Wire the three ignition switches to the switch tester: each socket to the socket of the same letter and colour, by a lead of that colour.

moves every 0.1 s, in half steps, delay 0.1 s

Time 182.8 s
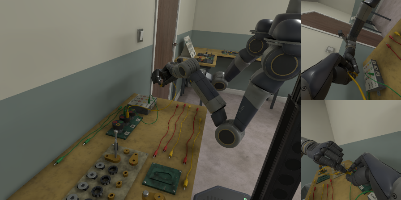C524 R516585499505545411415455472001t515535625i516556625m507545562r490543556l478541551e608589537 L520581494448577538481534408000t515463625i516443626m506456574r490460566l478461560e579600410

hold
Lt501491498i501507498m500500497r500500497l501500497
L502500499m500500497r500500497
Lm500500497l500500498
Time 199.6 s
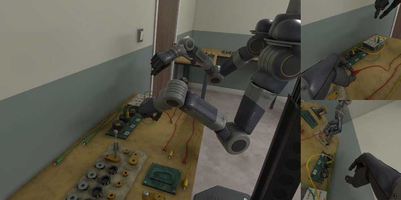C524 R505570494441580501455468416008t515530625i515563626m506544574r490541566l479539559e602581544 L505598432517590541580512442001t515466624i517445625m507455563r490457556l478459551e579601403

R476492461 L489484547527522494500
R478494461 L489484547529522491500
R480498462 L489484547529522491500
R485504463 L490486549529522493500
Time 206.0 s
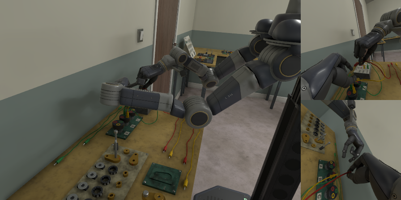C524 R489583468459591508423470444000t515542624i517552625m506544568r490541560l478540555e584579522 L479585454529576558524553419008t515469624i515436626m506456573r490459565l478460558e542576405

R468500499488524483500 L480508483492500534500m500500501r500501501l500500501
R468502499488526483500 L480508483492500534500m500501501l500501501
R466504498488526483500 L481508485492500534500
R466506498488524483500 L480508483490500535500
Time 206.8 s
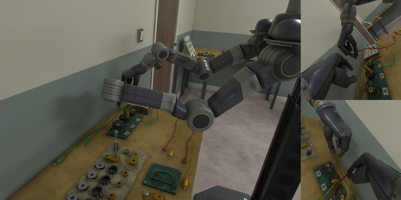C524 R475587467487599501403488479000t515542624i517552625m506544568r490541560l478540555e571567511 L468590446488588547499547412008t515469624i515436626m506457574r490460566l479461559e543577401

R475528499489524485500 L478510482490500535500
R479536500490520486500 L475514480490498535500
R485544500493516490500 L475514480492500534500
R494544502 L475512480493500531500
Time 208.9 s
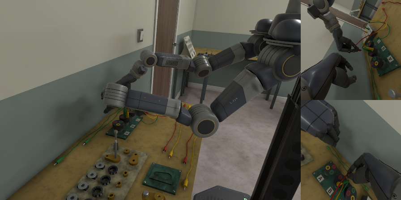C524 R469595467500600493400500499000t515542624i517552625m506544568r490541560l478540555e566558502 L458594436452580537482532407008t515469624i515436626m506457574r490460566l479461559e547582397

R505422503490496503500 L528482483
R506432505480490504500 L530480481
R511446509475486506500 L532478480499500498500
R517456509471484507500e510518534 L532478480
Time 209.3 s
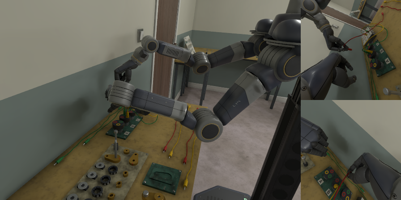C524 R469579467498599483400497494000t515542624i517552625m506544568r490541560l478540555e565557506 L464590432452580537482532407008t515469624i515436626m506457574r490460566l479461559e550585395

R524464509467484508500e517528535 L532478480
R530468510467484510500e521536529 L533478479
R535478510469484509500e524540524 L533478477
R536484510469484507500 L533478477
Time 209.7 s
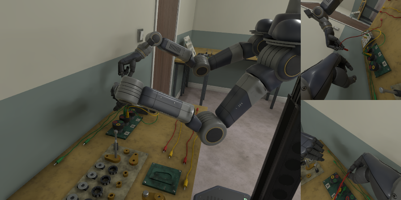C524 R473572468495593463402489485000t515542624i517552625m506544568r490541560l478540555e569562512 L470586428453580537483532407008t515469624i515436626m506457574r490460566l479461559e552586394

R539490511467484508500 L533478477
R539494511467484508500 L531478478
R539498511469484507500 L532478480
R541500511469484507500 L530480481
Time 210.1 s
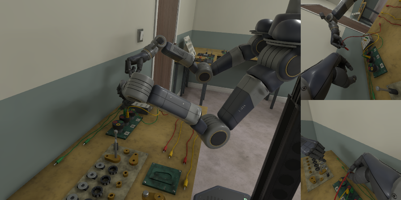C524 R481569469495580441405478477000t515542624i517552626m506544568r490541560l478540555e575572515 L476581423453580537483532407008t515469624i515436626m506457574r490460566l479461559e554588392

R543500510469484507500t501505499 L526482484
R543498512469484507500 L525484486
R543500512469484507500 L521486487
R545500509469484509500 L519488488
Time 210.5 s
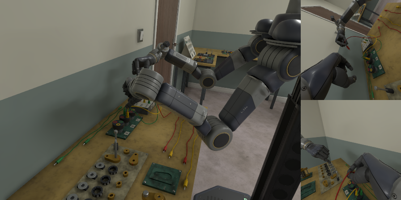C524 R490569470499564423410466473000t514541624i517552626m506544568r490541560l478540555e582580516 L482577419453580537483532407008t515469624i515436626m506457574r490460566l479461559e556589391

R543498510473486508500 L516490491
R536498510478490504500t501506498 L511492495
R523498506488494502500i501494498m500500499l500500499 L507494496
R509498501496498501500t501507498i501493498m500500498r500501499 L504496499
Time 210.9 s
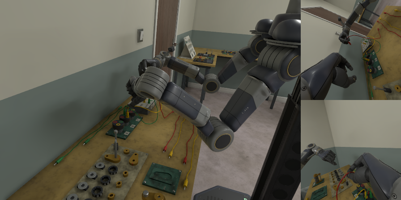C524 R499568472504546411415455472000t514542624i517552626m506544568r490541560l478540555e589586514 L485575416453580537483532407008t515469624i515436626m506457574r490460566l479461559e556589390

Rt502508497i501492497m500500498r500501498l500500498
R502500499m500501498
Rm500501498r500500498
Rl500501499
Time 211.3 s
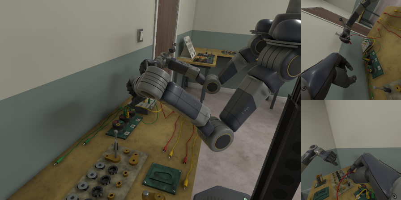C524 R499568472504546411415455472000t514542624i517552626m506544566r490542559l478541553e589587514 L485575416453580537483532407008t515469624i515436626m506457574r490460566l479461559e556589390

hold
R502500499r500501500
Rl501500500
hold
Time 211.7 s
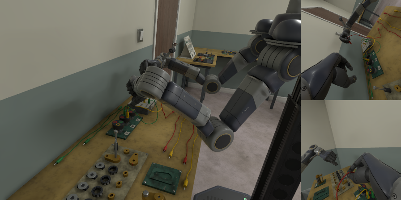C524 R499568472505546411415455472000t514542624i517552625m506545565r490542557l478541552e589587514 L485575416453580537483532407008t515469624i515436626m506457574r490460566l479461559e556589390

hold
R502498501509492510500
R502498501518484519500
R501498504522482523500
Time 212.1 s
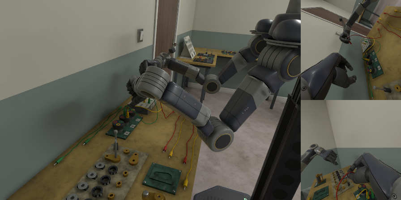C524 R499568472506550414419452467000t514542624i517552625m506545565r490543558l479541552e586584515 L485575416453580537483532407008t515469624i515436626m506457574r490460566l479461559e556589390

R502498501521482521500
R502498501521482521500
R502498501520482523500
R504498501520482523500
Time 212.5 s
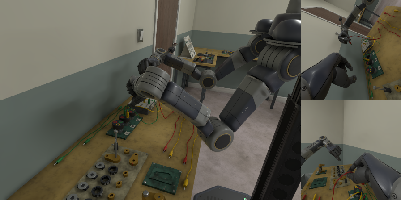C524 R499569473508565424433447448000t514542624i517552625m506545565r490543558l479541552e581578517 L485575416453580537483532407008t515469624i515436626m506457574r490460566l479461559e556589390

R504496499522484523500
R502496499522484523500
R504498499521482521500
R504498501521482521500
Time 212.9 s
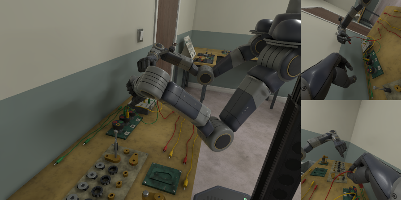C524 R499569473505576435448446433000t514542624i517552625m506545565r490543558l479541552e578574518 L485575416453580537483532407008t515469624i515436626m506457574r490460566l479461559e556589390

R504498501522482523500
R504500501522482523500
R504500501521484521500
R504498501521484521500
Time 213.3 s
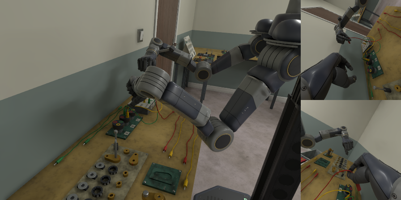C524 R499570473499586449468451419000t514542624i517552625m506545565r490543558l479541552e575570519 L485575416453580537483532407008t515469624i515436626m506457574r490460566l479461559e556589390

R504498501519484521500
R502498501510490514500t501505499i501495499
R502500501503496503500m500499501r500499501l500499501
Rm500499502r500499502l500499502
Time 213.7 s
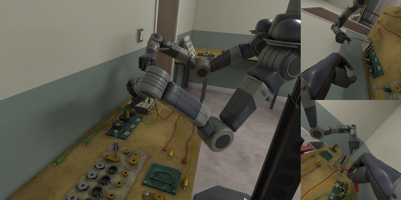C524 R499570474492591460483459411000t514542624i517552626m506545565r490543558l479541552e573567520 L485575416453580537483532407008t515469624i515436626m506457574r490460566l479461559e556589390

Rm500499502
R504498501m500500502
R506500498
R508512485502498499500
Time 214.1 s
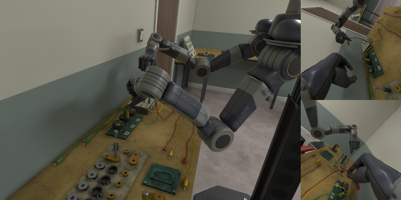C524 R499570474492591460483459410000t514541625i517552626m506544567r490542560l478540554e573567520 L485575416453580537483532407008t515469624i515436626m506457574r490460566l479461559e556589390

R512528469504496501500
R515542452506492500500r500500501
R517550440508490500500e502512480
R519554438510490499500
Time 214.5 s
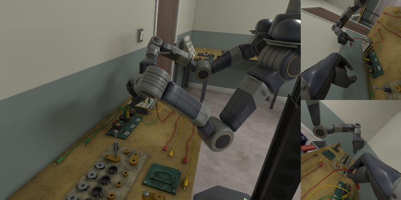C524 R501577465495593463487463408000t514541625i517552626m506544568r490542560l478540554e574570516 L485575416453580537483532407008t515469624i515436626m506457574r490460566l479461559e556589390

R521554437511488501500
R521554437511486501500
R519554438510488499500
R519558440510488499500
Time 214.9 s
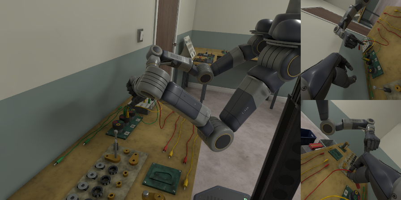C524 R505590451498596471496471404000t514541625i517552626m506544568r490542561l478540554e574572509 L485575416453580537483532407008t515469624i515436626m506457574r490460566l479461559e556589390

R520560442510488499500
R518564449508490500500
R518568455507492502500
R516574464504496501500
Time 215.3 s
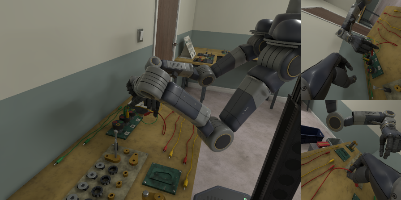C524 R508603440501597477503477403000t514541625i517552626m506544568r490542561l478540554e574572503 L485575416453580537483532407008t515469624i515436626m506457574r490460566l479461559e556589390

R514576471
R513574481
R512568490
R509554495
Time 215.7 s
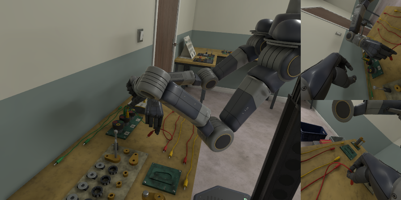C524 R511622433502598479505479402000t514541625i517552626m506544568r490542561l478540554e577576498 L485575416453580537483532407008t515469624i515436626m506457574r490460566l479461559e556589390

R506538498
R504518501
Rt502507498i501494498
R502498501i501493498r499500499
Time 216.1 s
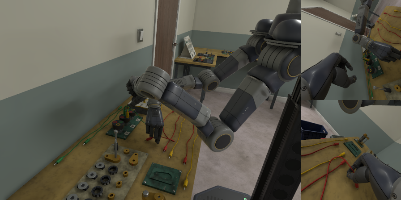C524 R512629433501598479505479402000t514541625i517552626m506544568r490542561l478540554e577576497 L485575416453580537483532407008t515469624i515436626m506457574r490460566l479461559e556589390

Rt502508497m500500499l500500499
Rt502509497i501492497m500500498r500500498
hold
Rt501503499i500497499m501500500r501500500l501500500
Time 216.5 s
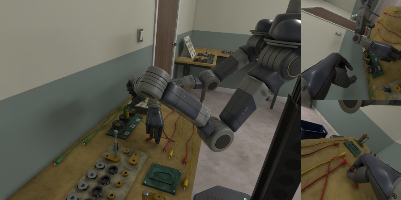C524 R512629433501598479505479402000t514542624i517552626m506544566r490542559l478540553e577576497 L485575416453580537483532407008t515469624i515436626m506457574r490460566l479461559e556589390

R502496501t501491500i499509500m500500504r500499503l501500502
Rt501481500i498519500m500500506r500499507l501499506
Rt501480500i499520499m499500506l500499505
Ri499513500m500500502l500499504
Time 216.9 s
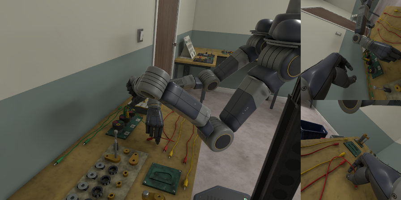C524 R512629433501598479505479402003t515534624i516560626m507544570r490541562l479540556e577576497 L485575416453580537483532407008t515469624i515436626m506457574r490460566l479461559e556589390

Rm500500502
R505486509506502500500m500500502
R503472518517506501500
R503460522525508501500
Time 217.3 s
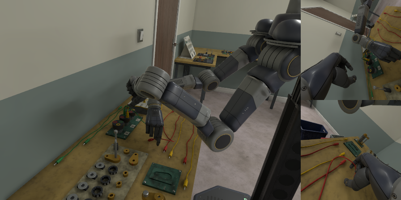C524 R512628433501598481504481402023t515521624i515573626m506544573r490541566l479539560e577577497 L485575416453580537483532407008t515469624i515436626m506457574r490460566l479461559e556589390

R503452522532508501500e484482515
R501442518532510501500e479472513
R501432516527510500500
R502424512517506501500
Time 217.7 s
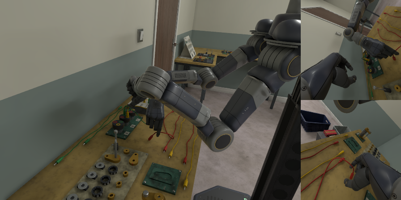C524 R512616439500600505497505400023t515520624i515573626m506544574r490541566l479539560e574572501 L485575416453580537483532407008t515469624i515436626m506457574r490460566l479461559e556589390

R503420510506502500500
R502432508
R502448506
R503468503
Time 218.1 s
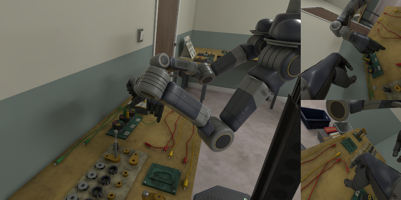C524 R512600441500599510495510401023t515520624i515573626m506544574r490541566l479539560e571568502 L485575416453580537483532407008t515469624i515436626m506457574r490460566l479461559e556589390

hold
hold
hold
Le500500492
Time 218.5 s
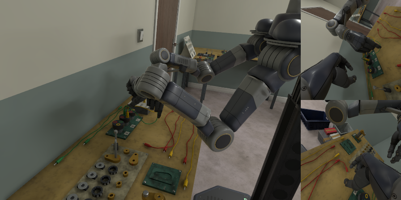C524 R512598441500599510495510401023t515520624i515573626m506544574r490541566l479539560e570567502 L485575416453580537483532407008t515469624i515436626m506457574r490460566l479461559e556589390

Le506500473
Le513498454
Le516494449
Le514492450
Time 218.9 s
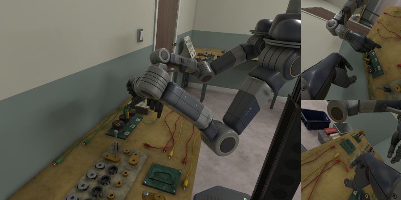C524 R512598441500599510495510401023t515520624i515573626m506544574r490541566l479539560e570567502 L485575416453580536483532407008t515469624i515436626m506457574r490460566l479461559e558589385

Le513490448
Le513486448
Le513482448
L502498501e513478446
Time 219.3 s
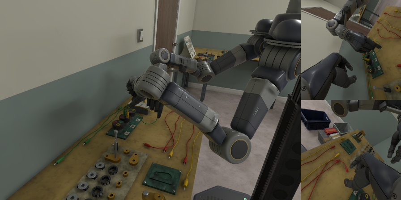C524 R512598441500599510495510401023t515520624i515573626m506544574r490541566l479539560e570567502 L485575416453580536483532407008t515469624i515436626m506457574r490460566l479461559e562585370

Le513474446
Le513470446
Le511466447
Le511462448
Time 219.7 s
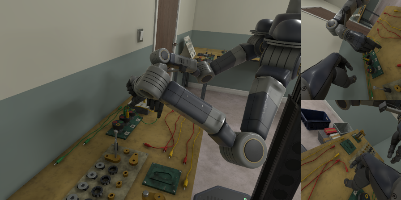C524 R512598441500599510495510401023t515520624i515573626m506544574r490541566l479539560e570567502 L485575416453580536483532407008t515469624i515436626m506457574r490460566l479461559e565579358

Le510456449
Le508452452
Le507448454
Le506444456
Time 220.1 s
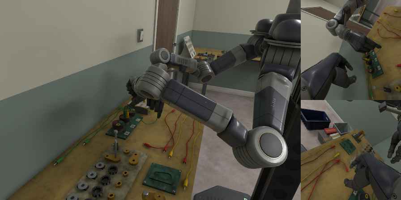C524 R512598441500599510495510401023t515520624i515573626m506544574r490541566l479539560e570567502 L485575416453580536483532407008t515469624i515436626m506457574r490460566l479461559e568568347

Le503446463
hold
hold
L503498503500500500500
